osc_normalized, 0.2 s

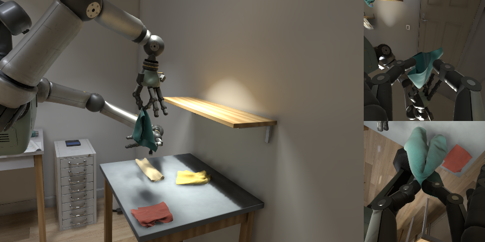R 516 -72 379, -10 9 -99, 57 -81 -14, 0, tips 0 -14 143, 23 89 140, 0 2 146, -23 79 145. L 583 52 179, -47 -88 0, 88 -47 -1, 26, tips 0 23 145, 23 -102 129, 0 -21 147, -23 -98 133. Base. Camera 227 -1034 560, 42 88 -22, 91 -41 7

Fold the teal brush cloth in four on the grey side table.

[0.000, 0.000, 0.000, 0.000, 0.000, 0.000, 1.00, 0.000, 0.000, 0.000, 0.000, 0.000, 0.000, 0.000, 0.000, 0.000, 0.000, 0.000, 0.000, 0.002, -0.090, 0.019, -0.032, 0.015, -0.017, 0.60, 0.000, 0.000, 0.000, 0.000, 0.000, 0.000, 0.000, 0.000, 0.000, 0.000, 0.000, 0.000, 0.000, 0.000, 0.000]
